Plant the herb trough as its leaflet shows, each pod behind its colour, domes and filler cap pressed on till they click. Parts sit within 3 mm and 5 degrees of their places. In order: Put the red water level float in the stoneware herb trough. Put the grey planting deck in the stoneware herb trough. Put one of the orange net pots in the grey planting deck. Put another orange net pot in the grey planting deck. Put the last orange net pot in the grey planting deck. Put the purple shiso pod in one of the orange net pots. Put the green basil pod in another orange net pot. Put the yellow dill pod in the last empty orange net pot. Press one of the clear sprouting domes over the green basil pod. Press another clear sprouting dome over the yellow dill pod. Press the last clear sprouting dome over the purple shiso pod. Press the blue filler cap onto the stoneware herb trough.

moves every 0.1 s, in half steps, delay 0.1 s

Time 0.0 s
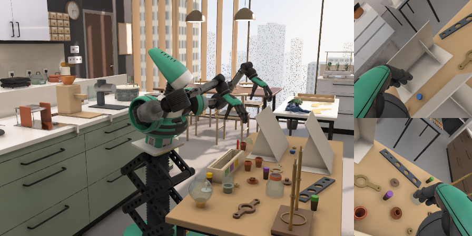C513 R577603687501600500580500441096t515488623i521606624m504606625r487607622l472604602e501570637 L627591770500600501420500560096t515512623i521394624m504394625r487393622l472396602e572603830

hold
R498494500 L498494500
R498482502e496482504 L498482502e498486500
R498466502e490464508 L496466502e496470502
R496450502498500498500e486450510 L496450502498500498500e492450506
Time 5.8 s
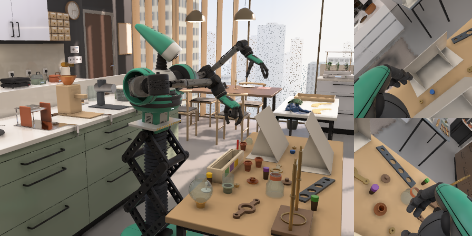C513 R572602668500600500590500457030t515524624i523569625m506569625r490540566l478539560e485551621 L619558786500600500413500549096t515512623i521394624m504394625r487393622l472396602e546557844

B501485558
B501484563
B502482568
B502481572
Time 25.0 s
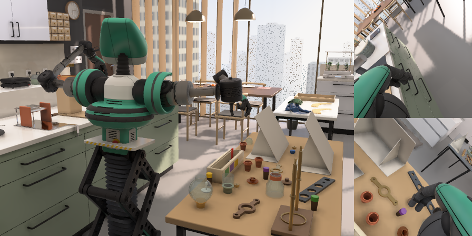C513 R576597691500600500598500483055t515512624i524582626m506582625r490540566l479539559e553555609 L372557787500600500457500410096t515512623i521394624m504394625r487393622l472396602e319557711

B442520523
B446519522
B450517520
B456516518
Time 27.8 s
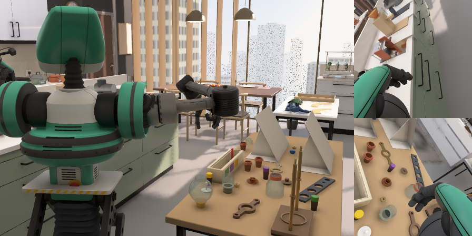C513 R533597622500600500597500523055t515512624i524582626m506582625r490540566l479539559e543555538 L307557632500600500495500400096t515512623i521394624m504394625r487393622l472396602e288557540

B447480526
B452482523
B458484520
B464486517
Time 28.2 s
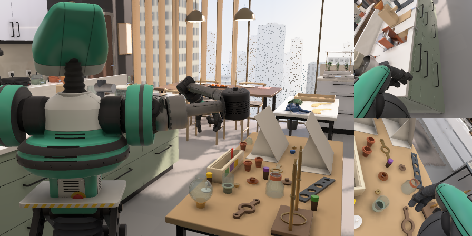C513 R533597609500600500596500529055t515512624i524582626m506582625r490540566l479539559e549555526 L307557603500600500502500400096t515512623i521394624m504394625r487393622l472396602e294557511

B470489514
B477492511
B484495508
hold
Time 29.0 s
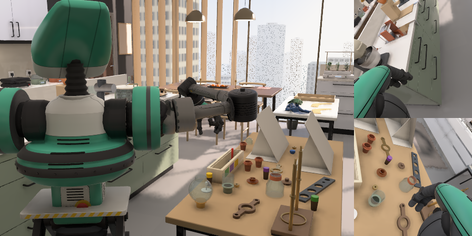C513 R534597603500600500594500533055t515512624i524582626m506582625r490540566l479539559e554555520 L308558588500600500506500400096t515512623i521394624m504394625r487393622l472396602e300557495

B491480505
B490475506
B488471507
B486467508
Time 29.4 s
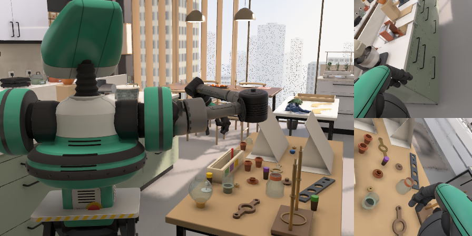C513 R543597601500600500594500534055t515512624i524582626m506582625r490540566l479539559e564555519 L317558582500600500508500400096t515512623i521394624m504394625r487393622l472396602e310557489

B485464509
B484460510
B482457511
B480455511
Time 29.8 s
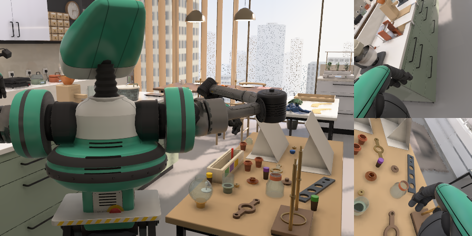C513 R556597599500600500593500537055t515512624i524582626m506582625r490540566l479539559e580555517 L331558573500600500510500401096t515512623i521394624m504394625r487393622l472396602e327557480

B480453512
B479451512
B479450513
B479449512
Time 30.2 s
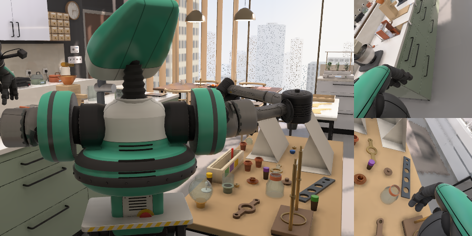C513 R573597596500600500592500540055t515512624i524582626m506582625r490540566l479539559e599555515 L349558563500600500514500401096t515512623i521394624m504394625r487393622l472396602e348557469

B479449513
B479450513
B479451512
B480452511
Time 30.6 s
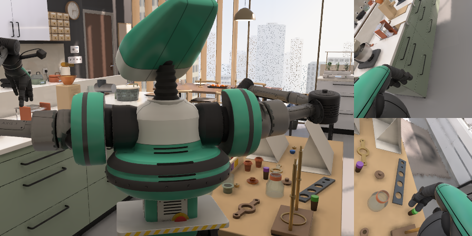C513 R591597594500600500590500544055t515512624i524582626m506582625r490540566l479539559e620555514 L369557553500600500517500402096t515512623i521394624m504394625r487393622l472396602e370557459

B481454511
B482457511
B483459511
B484463510
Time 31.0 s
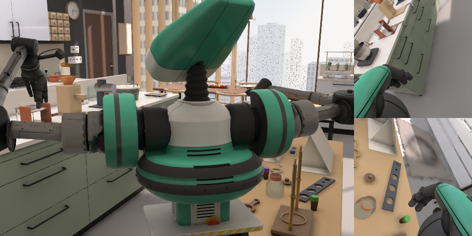C513 R606597592500600500589500546055t515512624i524582626m506582625r490540566l479539559e638555514 L385557544500600500521500402096t515512623i521394624m504394625r487393622l472396602e390557451

B486466508
B487471507
B489475506
B491480505
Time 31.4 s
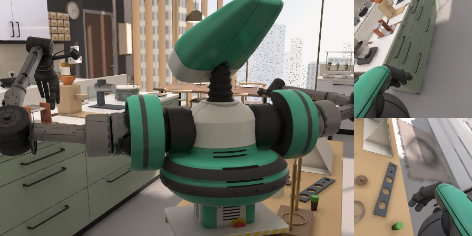C513 R617597592500600500588500548055t515512624i524582626m506582625r490540566l479539559e650555514 L397557539500600500523500403096t515512623i521394624m504394625r487393622l472396602e404557446

B493484504
B495489503
B498494502
hold
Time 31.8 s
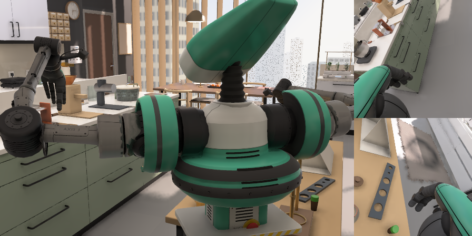C513 R621597591500600500587500549055t515512624i524582626m506582625r490540566l479539559e655555514 L402557537500600500524500403096t515512623i521394624m504394625r487393622l472396602e409557444

hold
hold
hold
hold
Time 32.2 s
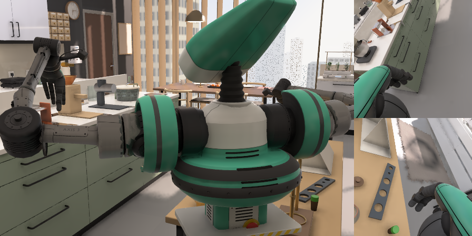C513 R620597592500600500587500549055t515512624i524582626m506582625r490540566l479539559e655555514 L401558537500600500524500403096t515512623i521394624m504394625r487393622l472396602e409557444

hold
hold
hold
hold
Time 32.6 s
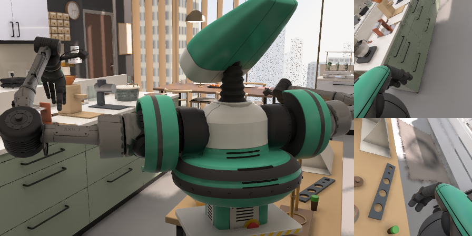C513 R621597592500600500587500549055t515512624i524582626m506582625r490540566l479539559e655555514 L401558537500600500524500403096t515512623i521394624m504394625r487393622l472396602e409557444

R500510500e500518502 L500510500e498516506
R502526500e500542504 L500526502e496548520
R502544500e500564506 L500544502e494580532
R500552504e500570506 L500556502498500500500e494596538
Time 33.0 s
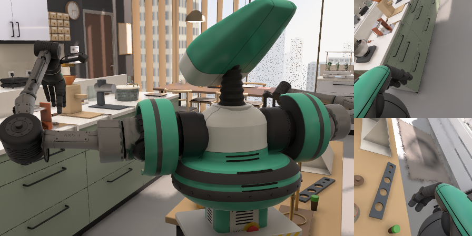C513 R621602592500600500587500549055t515512624i524582626m506582625r490540566l479539559e655562515 L401562537500600500524500403096t515512623i521394624m504394625r487393622l472396602e408566447

R500560502e500570506 L500564502e496600538
R500556500e500564504 L500558500e498586530
R502550498500500498500e500558504 L500552498e498576524
R500542498e500556504 L502544496e498566520
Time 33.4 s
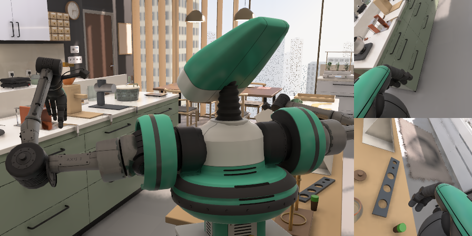C513 R621614592500600500587500549055t515512624i524582626m506582625r490540566l479539559e655576515 L401575538500600500524500403096t515512623i521394624m504394625r487393622l472396602e408585454

R500536498500500500500e500554504 L502536496e496556516
R500522500e500546502 L500524496500500500500e496538510
Re500524500 L500508496e498518506
hold
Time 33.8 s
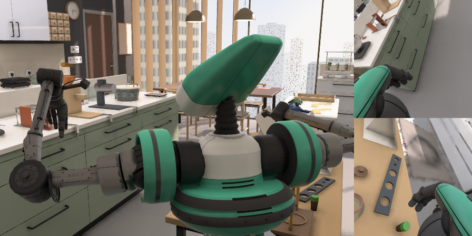C513 R620620592500600500587500549055t515512624i524582626m506582625r490540566l479539559e655585516 L401580537500600500524500403096t515512623i521394624m504394625r487393622l472396602e407594457

R502496496
R502502496500500500500 L502502500
R500502500
R504504506
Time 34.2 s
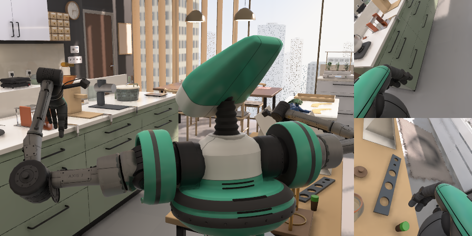C513 R621619591500600500587500549055t515512624i524582626m506582625r490540566l479539559e655584516 L402580537500600500524500403096t515512623i521394624m504394625r487393622l472396602e407593457

R520514522500496500500
R540528540500494500500
R559538553500492500500
R569544563500490500500
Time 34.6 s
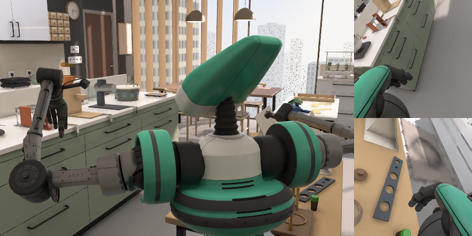C513 R628624599500600500585500552055t515512624i524582626m506582625r490540566l479539559e656585515 L401580537500600500524500403096t515512623i521394624m504394625r487393622l472396602e407593457

R573548569502488500500
R575550571502488500500
R575550571502490500500
R575550569502490500500
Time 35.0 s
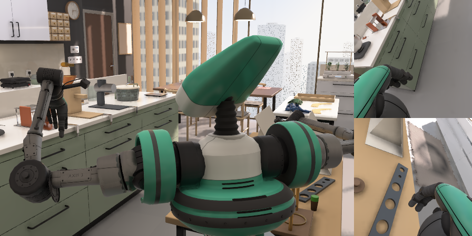C513 R643634613499600499581501559055t515512624i524582626m506582625r490540566l479539559e654586518 L401580537500600500524500403096t515512623i521394624m504394625r487393622l472396602e407593457

R571556567502488500500
R569562565502488498500
R565570561504488498500
R557576555504490500500
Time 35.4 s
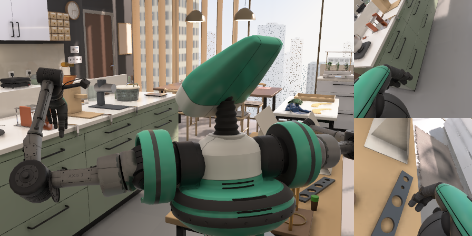C513 R657646627500600499575501566055t515512624i524582626m506582625r490540566l479539559e650590526 L402580537500600500524500403096t515512623i521394624m504394625r487393622l472396602e407593457

R546584542502490500500
R532586530502490498500
R518576516
R506558508502496500500
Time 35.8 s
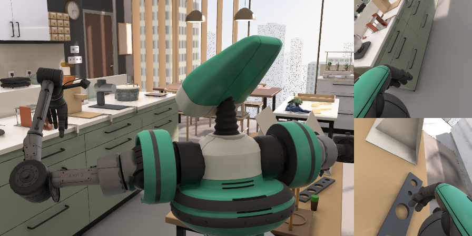C513 R664663634500600499571501570055t515512624i524582626m506582625r490540566l479539559e645596532 L402580537500600500524500403096t515512623i521394624m504394625r487393622l472396602e407593457

R502532502502498500500
hold
hold
R500502498
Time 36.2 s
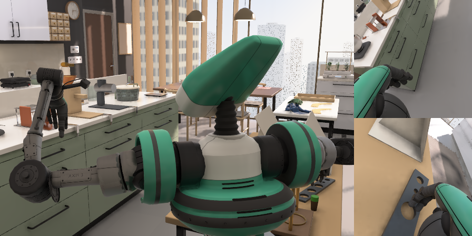C513 R664667634500600500571500571055t515512624i524582626m506582625r490540566l479539559e645597533 L401580537500600500524500403096t515512623i521394624m504394625r487393622l472396602e407593457

R498516496
R496528494
R496534496
R500528498e494502506
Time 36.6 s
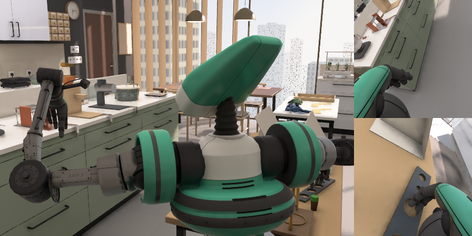C513 R664672633500600500571500571055t515512624i524582626m506582625r490540566l479539559e644599533 L401580537500600500524500403096t515512623i521394624m504394625r487393622l472396602e407593457

R500518500
R500504500
hold
hold
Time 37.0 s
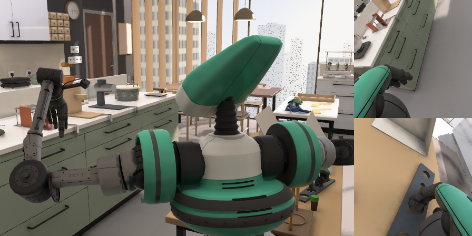C513 R664674633500600500571500571055t515512624i524582626m506582625r490540566l479539559e644599534 L401580537500600500524500403096t515512623i521394624m504394625r487393622l472396602e407593457

R500500500
R500502500
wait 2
Rt500503500i500497500m501497500
Rt500505500i500495500m500495500
Rt500505500
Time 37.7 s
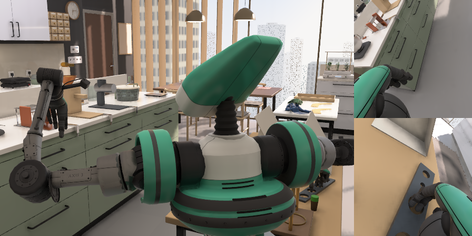C513 R664674633500600500571500571051t515514624i524580626m506580625r490540566l479539559e643599534 L401580537500600500524500403096t515512623i521394624m504394625r487393622l472396602e407593457

Rt500505500i500495500m500495500
Rt500504500i500495500m500495500
Rt500504500i500495500m500495500
Rt500504500i500494500m500495500
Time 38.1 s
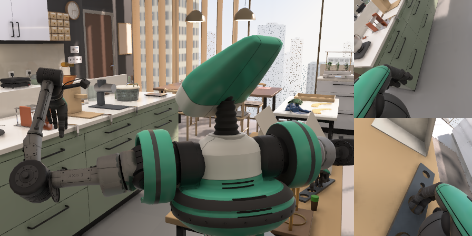C513 R664674633500600500571500571040t515519624i524575626m506573625r490540566l479539559e643599534 L401580537500600500524500403096t515512623i521394624m504394625r487393622l472396602e407593457

Rt500504500i500500499m500495500
Rt500499500i500501500m500495500
Rt501505499i500496499m500498499
Rt501512498i499492499m500495498r500500498l500501498
Rt501516497i499491499m500495498r500500497l501500497
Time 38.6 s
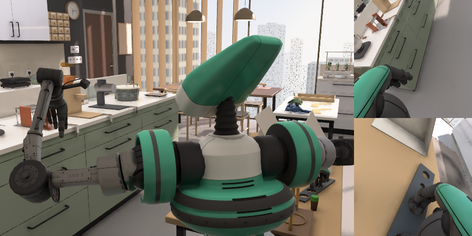C513 R664674633500600500571500571037t515520624i524573625m506570625r490540565l479539559e643599534 L401580537500600500524500403096t515512623i521394624m504394625r487393622l472396602e407593457

Rt501512498i499494499m500496498
Rt501512497i500494499m500495498r500500497l501501498
Rt501512498m499494498r500500497l501500498
Ri500493499l500500498
Rr500500497l500500498
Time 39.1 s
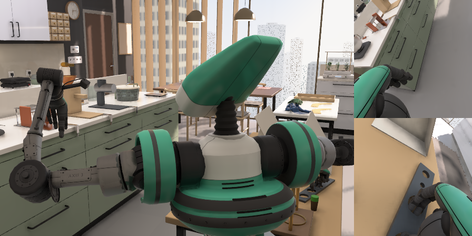C513 R664674633500600500571500571035t515521624i523572625m506570625r491540561l479540555e643599534 L401580537500600500524500403096t515512623i521394624m504394625r487393622l472396602e407593457

R500496498t501513497l500500498
R500470498500498500500t501514497r500501497l500501498
R500438500500494500500m500493498l500501498
R500408500500488500500t501515497i500492499
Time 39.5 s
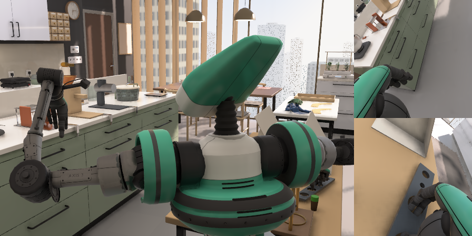C513 R664669633500600500569500572035t515522624i523572625m506570625r491540558l479540553e645597532 L402580537500600499524500403096t515512623i521394624m504394625r487393622l472396602e407593457

R498392500500484500500t501516497m500492498r499501499l500501499
R500386500500480500500i500491498l500501499
R500386500498478500500r499501499
R500386500498480500500t501516496r500501499
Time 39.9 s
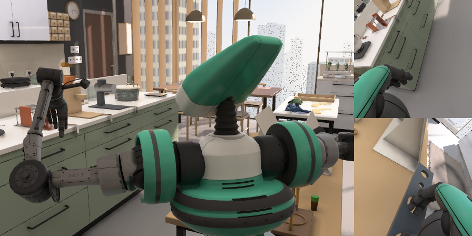C513 R664646633500600500559500581034t515521624i524572625m507570625r490541557l478542551e649590527 L401580537500600500524500403096t515512623i521394624m504394625r487393622l472396602e407593457

R498386500500480502500
R498386500500480502500
R498386498500478500500t502517496i499493498r500502499
R492386498500478500500
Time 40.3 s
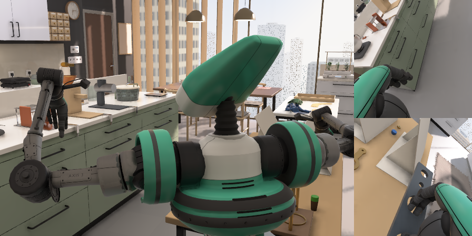C513 R663622633500600500547500588034t514522624i524572625m507570625r490542556l478542551e650586526 L402580537500600500524500403096t515512623i521394624m504394625r487393622l472396602e407593457

R484388494500480500500
R468394490500480500500
R452402484500480500500
R430416479500480500500
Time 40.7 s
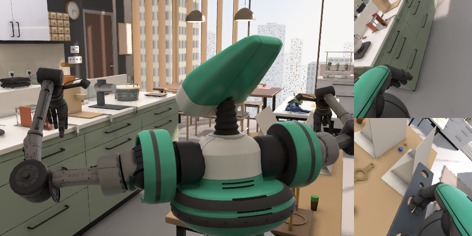C513 R658601631500600501533499594034t515522624i523572625m507570625r490543556l478542551e649583528 L402580537500600500524500403096t515512623i521394624m504394625r487393622l472396602e407593457

R416432473498480500500
R404454469498480500500
R398472467500478502500
R394488465500478502500
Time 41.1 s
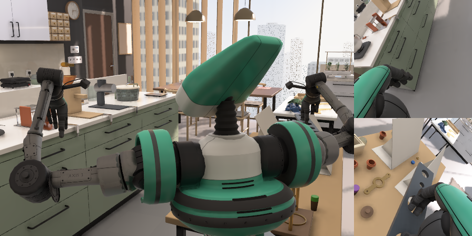C513 R639590625501600501519499598034t515522624i523572625m507570625r490543556l478542551e650581526 L401580537500600500524500403096t515512623i521394624m504394625r487393622l472396602e407593457

R392494465498480502500e506496494
R392498465498480500500e502494496
R392500465500480500500
R390502465498480502500
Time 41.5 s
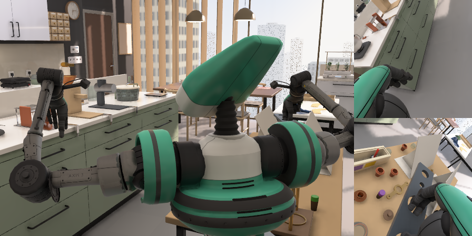C513 R616589617501600501504499600034t515522624i523572625m507570625r490543556l478542551e651581525 L401580537500600500524500403096t515512623i521394624m504394625r487393622l472396602e407593457

R392502465498480502500
R396500467498480502500
R404500469500482502500
R420500475500484502500
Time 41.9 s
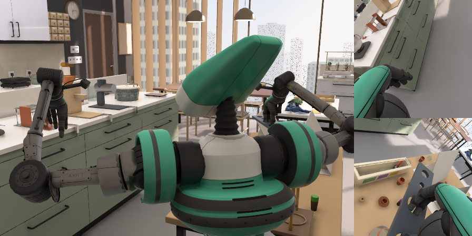C513 R595589610500600500491500600034t515522624i523572625m507570625r490543556l478542551e648581529 L401580537500600500524500403096t515512623i521394624m504394625r487393622l472396602e407593457

R440500481500488500500
R468498488
hold
hold
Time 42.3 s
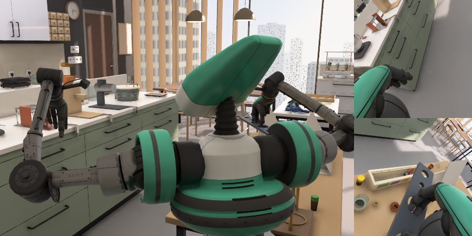C513 R587590608500600501485500599034t515522624i523572625m507570625r490543556l478542551e647581532 L401580537500600500524500403096t515512623i521394624m504394625r487393622l472396602e407593457

Rt503517496i500493499m498491497
R500498500
hold
B500501499
